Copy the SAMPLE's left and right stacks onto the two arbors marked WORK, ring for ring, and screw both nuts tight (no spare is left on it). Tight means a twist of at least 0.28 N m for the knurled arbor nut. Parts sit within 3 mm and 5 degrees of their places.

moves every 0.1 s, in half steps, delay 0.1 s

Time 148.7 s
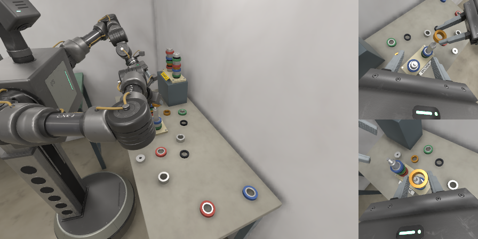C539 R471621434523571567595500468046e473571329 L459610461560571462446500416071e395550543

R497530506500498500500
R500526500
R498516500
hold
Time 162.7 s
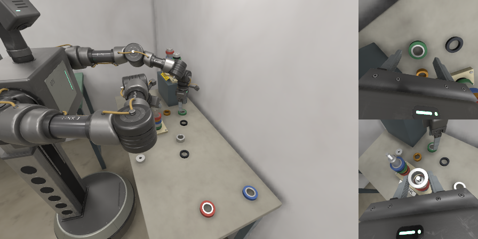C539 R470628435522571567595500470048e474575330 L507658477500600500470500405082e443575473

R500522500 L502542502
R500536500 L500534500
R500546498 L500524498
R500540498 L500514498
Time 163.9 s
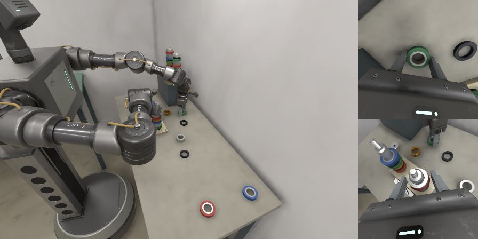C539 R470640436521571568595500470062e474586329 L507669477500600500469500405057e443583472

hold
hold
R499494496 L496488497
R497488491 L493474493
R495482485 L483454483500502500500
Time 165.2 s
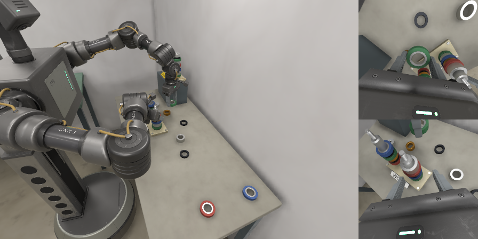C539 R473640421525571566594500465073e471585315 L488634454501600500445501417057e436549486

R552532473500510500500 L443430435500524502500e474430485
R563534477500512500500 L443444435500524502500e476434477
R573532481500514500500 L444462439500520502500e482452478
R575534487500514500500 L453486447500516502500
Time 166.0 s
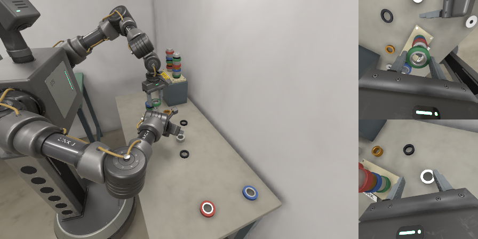C539 R501654415536571561586501449073e469595311 L470625434500600500427500432057e432537480

R531512499 L498528500
R514506501500504500500 L498518500
hold
hold
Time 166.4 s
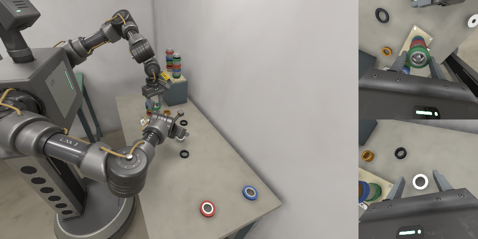C539 R505655415538571560584501446073e469596312 L470629434500600500426500432057e434539481

hold
hold
R498514500500500500493 L500502502
R498532500 L500508502
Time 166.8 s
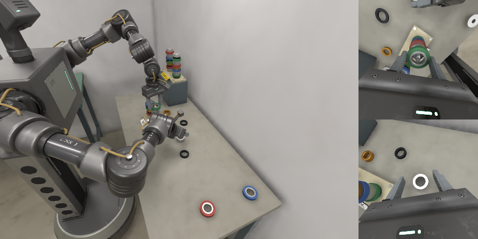C539 R505655415538571560584500446073e469596312 L470629434500600500426500432057e434539481

R498542500 L500514500
R500540500 L500520500
R500534500e497514504 L500524500
R500524500 L500524500
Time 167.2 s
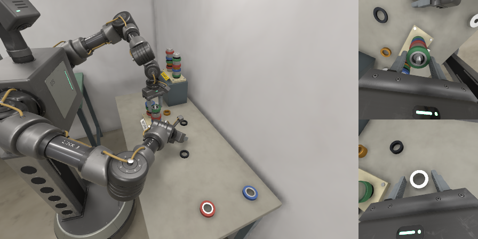C539 R505665414538571560584501446066e468602312 L470633434500600500426500432057e435542481

R498512502 L500518500
R498508500 L500512500500500500514
hold
L500500500
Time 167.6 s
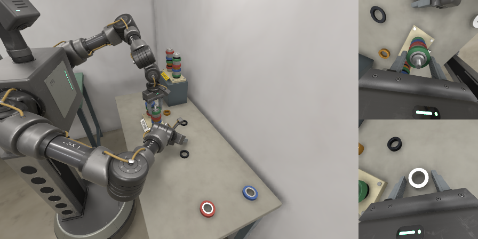C539 R505667415538571560584500446066e467603313 L470636434500600500426500432065e436544481

hold
R500500500500500500472
hold
hold
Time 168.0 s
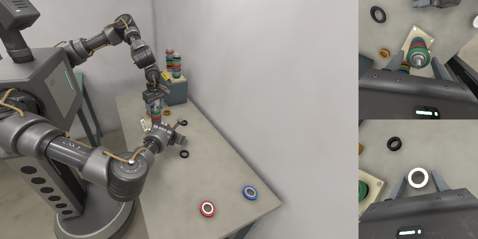C539 R505667415538571560584501446065e467603312 L470636434500600500426500432071e436544481

hold
hold
hold
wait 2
L502484500
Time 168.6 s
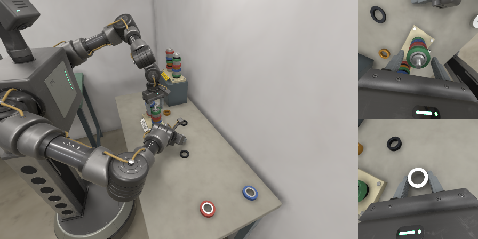C539 R505667415538571560584501446047e467603312 L470636434500600500426500432071e436544481

L502466502
L508452503
L515444505
L526442511
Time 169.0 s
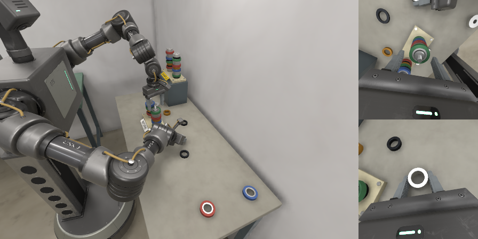C539 R505667415538571560584501446047e467603312 L472627435500600500426500432071e433538480

L538444517
L544450524
L544452528
L533462520
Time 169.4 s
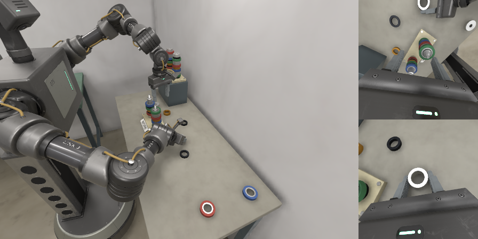C539 R505667415538571560584501446047e467603312 L479617439500600500426499432071e431534478

L520474512
L509488504
hold
hold
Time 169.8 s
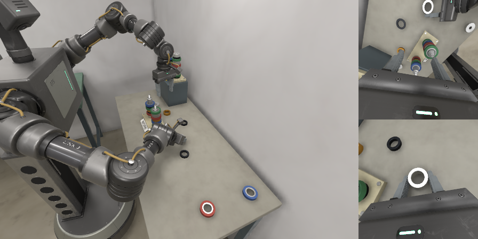C539 R505667415538571560584501446047e467603312 L483612441500600500426499432071e431532475

hold
R498486502
R494470501
R484446501
R469430501500502498500
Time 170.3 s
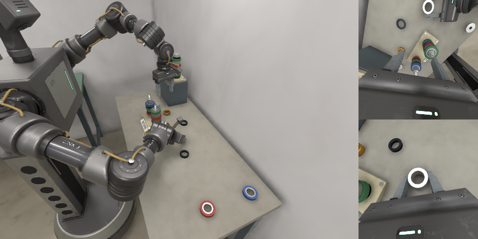C539 R504663414538571560584501446047e468599312 L483612441500600500426500432071e431532475

R453418504500504498500
R440416505500506500500
R431416508500508502500
R425420513498510502500 L500500502
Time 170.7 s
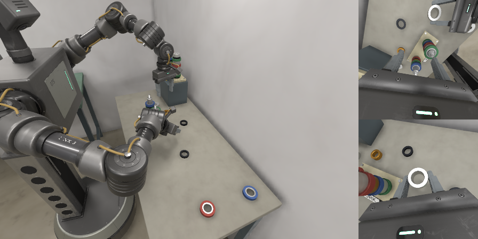C539 R495648415540570559583500444047e469592312 L483612441500600500426500432071e431532475

R421422520498510500500e522412567
R422424528500508500500e516400582
R422428537500508500500e507388605
R425432545498508500500e492364625
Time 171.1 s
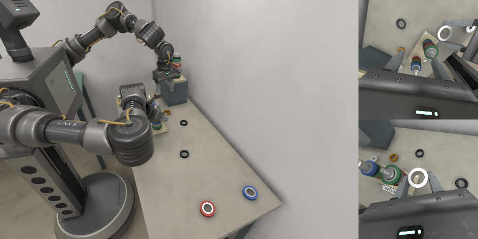C539 R477630420544570556578501438047e473569329 L483612441500600500426500432071e431532475

R435442555498510500500e472354633
R443454565498510500500e458374629
R454466575500508500500e448402621
R466476585500508500500e445426614
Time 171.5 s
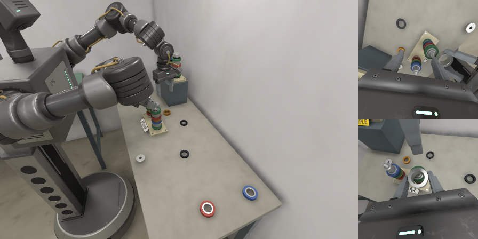C539 R465620430547571553574500433047e468547350 L483612441500600500426500432071e431532475

R477492593500508500500e452466609
R484506599500508500500e461500603
R489516594500508500500e467520592
R493522582502506500500e474528577
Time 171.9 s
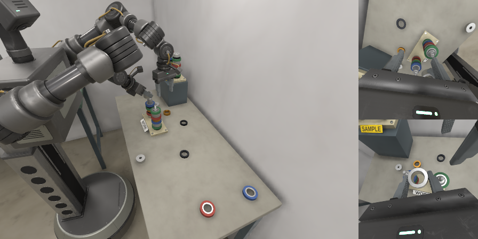C539 R460618452551571549569500428047e456540379 L483612441500600500426500432071e431532475

R496526554502504498500
R500526524
R501528504
R500528500
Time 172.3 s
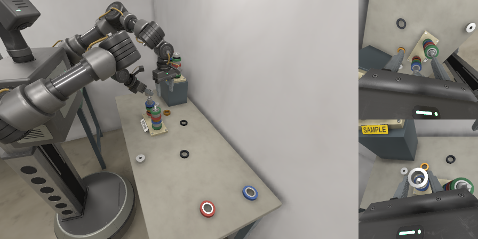C539 R459623462553571548567500426047e454544387 L483612441500600500426500432071e431532475

R500516500
hold
hold
R498498498
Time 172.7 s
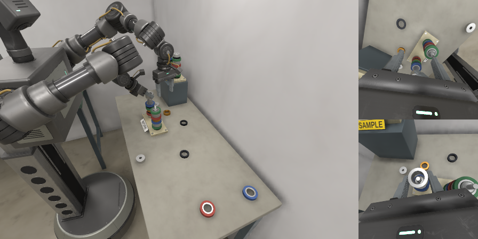C539 R459627463552570548568500426047e455547388 L483612441500600500426500432071e431532475

hold
R498502498
R498508498
R498514500
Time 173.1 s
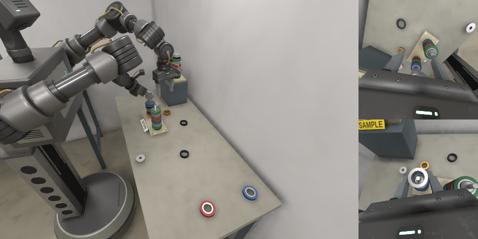C539 R459628462552571548568500426047e455547388 L483612441500600500426500432071e431532475

R498520500
R498528500
R498534498
R500530498
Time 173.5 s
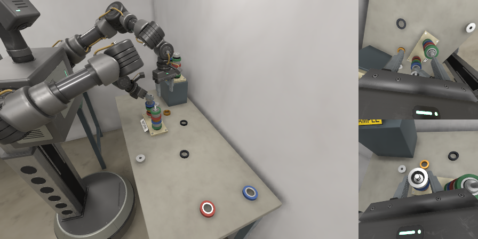C539 R459632462552570548568500426047e455551389 L483612441500600500426500432071e431532475

R498522498
R498512498
R500506500500500500514
hold
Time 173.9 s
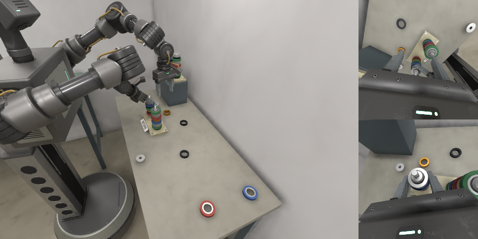C539 R459637462552570548568500426047e456555390 L483612441500600500426500432071e431532475

R500500498
hold
hold
hold
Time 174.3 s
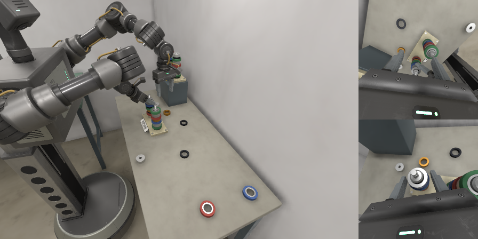C539 R459637462552570548568500426061e456555389 L483612441500600500426500432071e431532475

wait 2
R491490492
R485480483
R481472470500502500500
R480466456
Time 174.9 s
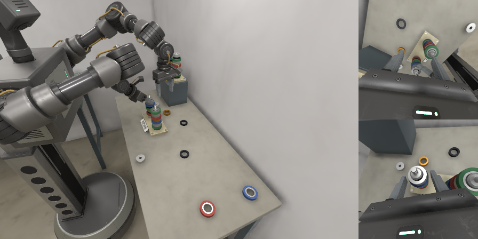C539 R457635460552570548567500426061e456553389 L483612441500600500426500432071e431532475

R488468441500504500500e492446478
R501476427500506500521e487434473
R518486412498508500500e500446457
R532494400498510502500e519468438
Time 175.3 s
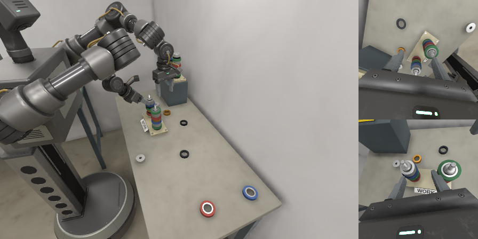C539 R455629446554570547565500424072e454542385 L483612441500600500426500432071e431532475

R545502396500512502500e534490425
R553510396500512500500e540504416
R557516399500510500500e539514408
R558518403500510500500
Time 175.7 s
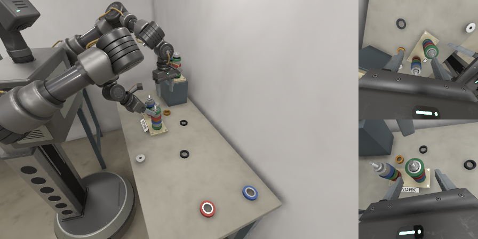C539 R465630424557570542559500419082e460539370 L483612441500600500426500432071e431532475

R560518405498512500500
R560522403498512500500
R562522404500512500500
R562524404500512500500 L500502500
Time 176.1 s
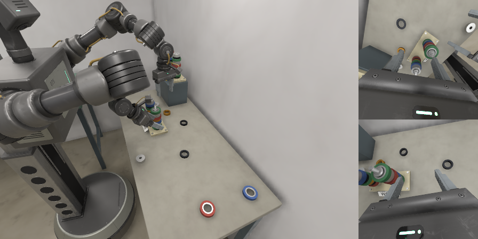C539 R480635401561571536551500414082e469548337 L483612441500600500426500432071e431532475

R562522404500510500500e497554349 L506510501498500498500
R562522406500510500500 L512520502497500495500
R562522407500510500500 L521534506493500495500
R562522407500512500500 L529548509491500492500
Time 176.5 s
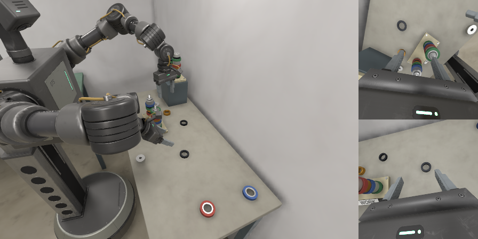C539 R493640380563571531544500410082e466561305 L486616441503600497426500432071e432535477

R562522407500512500500 L536558513490500490500
R562522407500510498500e448542397 L538562513488500488500
R560524405500510498500e443536408 L538564513486500487500
R560524405500510500500e450534426 L537564511488500488500
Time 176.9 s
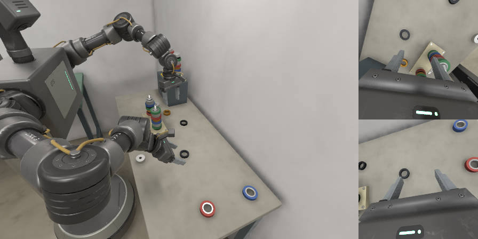C539 R505644363566571526537500407082e459568288 L493628444509599490426500432071e434542483

R560524405500510500500e454528439 L539566511488500488500
R562524406500510500500e458522452 L539566511488500488500
R560524407500512498500e466522461 L540564513486500487500
R557524409500512498500e475516471 L539562511486500487500
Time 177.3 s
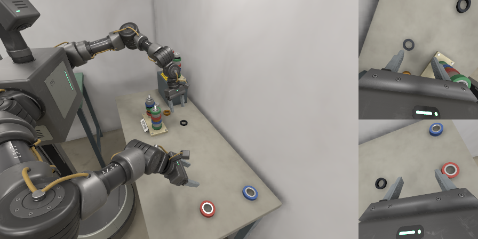C539 R520650339568571520529500404082e447576272 L502644446518596480426500432071e438558491

R556522415500510500500 L537558511488500488500
R549522421500508500500 L531552510490500490500
R537516442500508500500 L523538508493500493500
R523508463 L515524505495500495500
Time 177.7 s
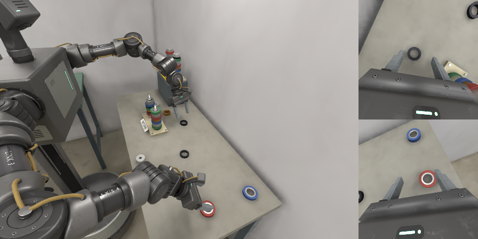C539 R529655324569571516523500403082e444577270 L508654448524593473426500432071e438566493

R509504485 L508512503
R501500496
hold
hold
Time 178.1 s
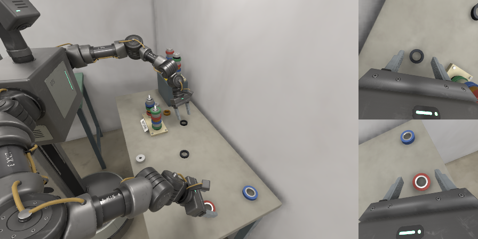C539 R531655321569571515522500402082e444578269 L510656448526592472426500432071e439569494

L500518500500500500494
L502538502
L500548500
L502542500
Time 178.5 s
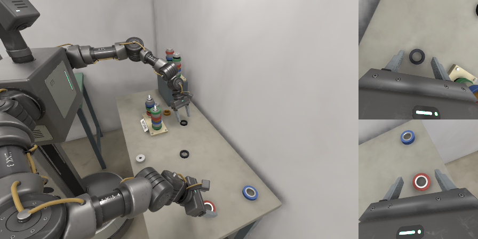C539 R531655321569571515522500402082e444578269 L510661449526592472426500433065e439572493

R500500500 L500532500
L500518500
L500508500
L500504500500500498472
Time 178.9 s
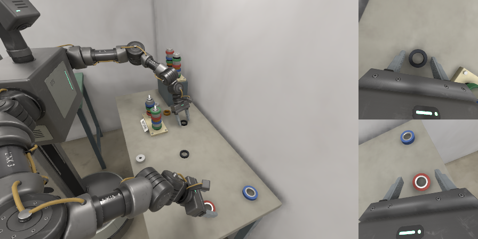C539 R531655321569571515522500402082e444578269 L510667448526592472426500432065e440577492

hold
L498502502500500500500
hold
hold
hold
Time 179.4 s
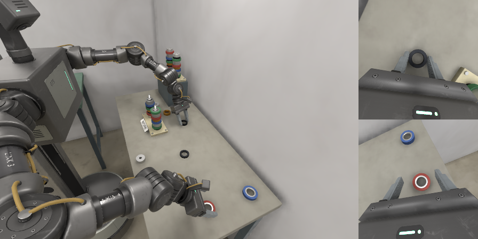C539 R531655321569571515522500402082e444578269 L510668449526592472426500433046e439578493

L498488500
L492474497
L483452493
L472436487
L458422482e486436524
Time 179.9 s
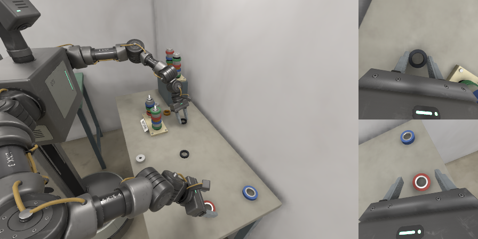C539 R532656321569571515522500402082e444578269 L508663448526592472426500432046e439574495

L449418479e481430525
L445416478
L443416476
L441418475
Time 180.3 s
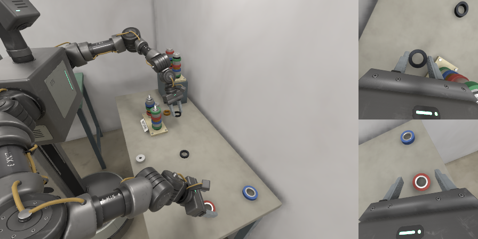C539 R531655321569571515522500402082e444578269 L498646444527592472426501432046e435560501

L441418475
L440422475
L438430474
L441448477
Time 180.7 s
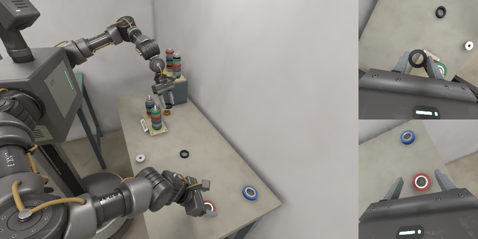C539 R531655321569571515522500402082e444578269 L486628438527592472426501432046e429547504

L448468482
L456490486
L464506487e496492501
L473520493
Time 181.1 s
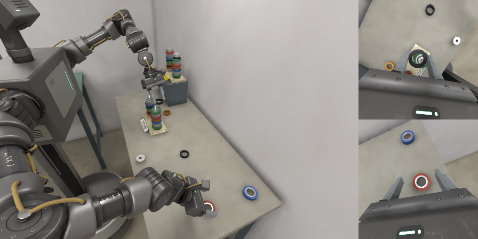C539 R531655321569571515522500402082e444578269 L474621434527592472426501432046e426541506

L485526495
L492528499
L498526500
L500518500
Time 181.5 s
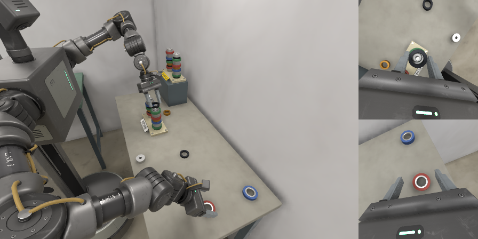C539 R531655321569571515522500402082e444578269 L471626433526592472426500433046e427543506

L500506500
hold
hold
hold
R500516500500500500493 L500504502
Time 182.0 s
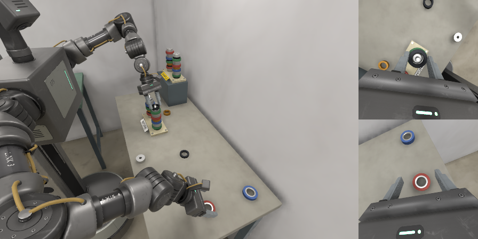C539 R531655321569571515522500402082e444578269 L470628433526592472426500433046e427545506

R500532498 L500508502
R500540498 L500512500
R500540498 L500514500
R500534500 L500512500
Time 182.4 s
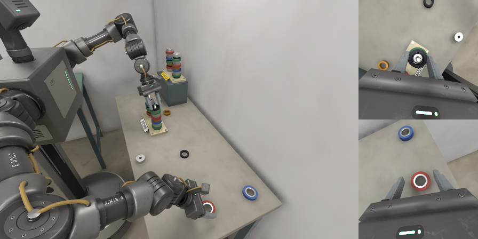C539 R532661321569571515522500402075e445581270 L471630433526592472426500433046e428546506

R500524500 L500506500500500500515
R498514500
hold
R500502500
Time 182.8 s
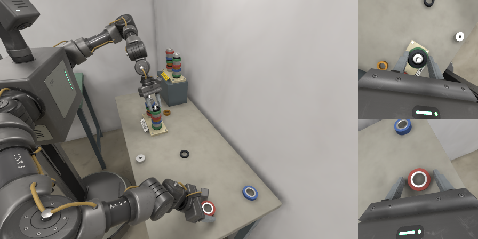C539 R532667321569571515522500402075e446584271 L471631433526592472426500432056e428547506

R500502502500500500472
hold
hold
R500500500
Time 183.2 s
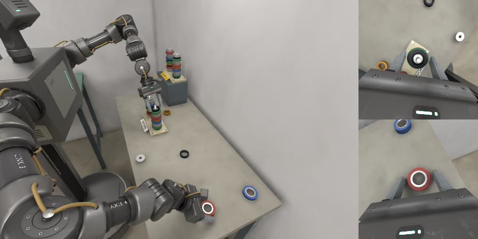C539 R532667321569571515522500402066e446584271 L471631433526592472426500433061e428547506

hold
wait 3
R498488502 L495496505
R497476508 L491492515500498500507
R492460519 L488486530502492502500
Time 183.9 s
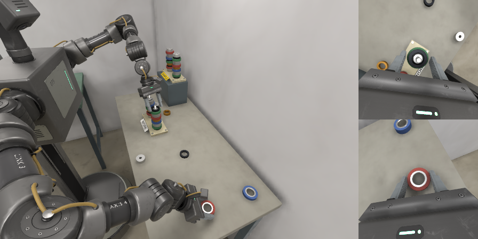C539 R531667321569571515522500402057e446584271 L470631433526592472426500433061e428547506

R484452532500498500500 L488484545504482503500
R472444554500496500500e505470505 L492488557505462507500
R460442574500494500500e512468512 L495492562506446511500
R455446589500490500500e523472520 L498498557508438512500
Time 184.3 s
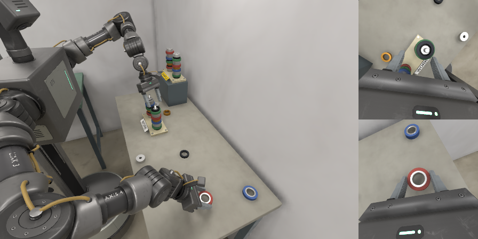C539 R527655330569571517524500403057e446577272 L468628444527594480442499419068e424543511

R454454595500488500500e529474530 L499502551508436512500
R452458597500490500500e535472541 L498506544506436513500
R450460599500490500500e540470550 L496510544504434513500
R449460601500488500500e546466561 L496512544502434513500
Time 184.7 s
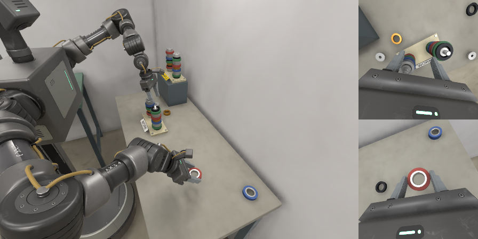C539 R518647347568571521530500405057e451573277 L468628453525597494479500402068e424541508

R449462603500488500500e546460571 L494512542500436512500
R449464601500490500500e546458582 L495514540498436510500
R449464601500490500500e544452591 L493516539496434509500e502508502
R450466599500488502500e539448601 L491518539496434509500e496494501
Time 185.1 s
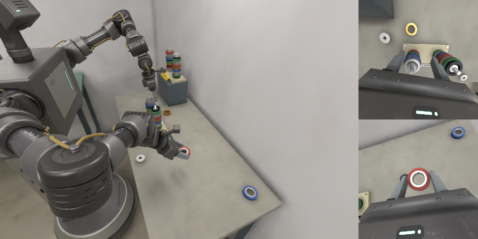C539 R507639369566570527538500407057e461565291 L467631462516599505528500404068e425542508

R448466598500488502500 L491518537497436508500e495496503
R447466600500490500500 L492518535495436505500
R447466600500490500500 L490520535495434505500
R447466600500488500500 L490522535495434505500
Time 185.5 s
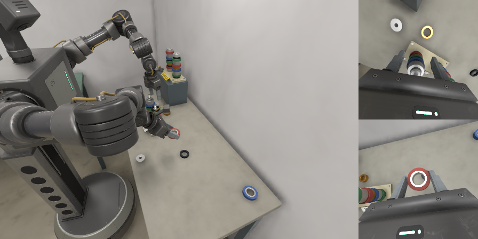C539 R495630393563571533546500411057e468552320 L465636471507600507574500433068e424544511

R447468600500488500500e497450617 L492524533495434503500
R448470598500490500500 L490524531495436503500
R447470600500490500500 L490524531494436501500
R447474602500488500500 L490524531496434499500
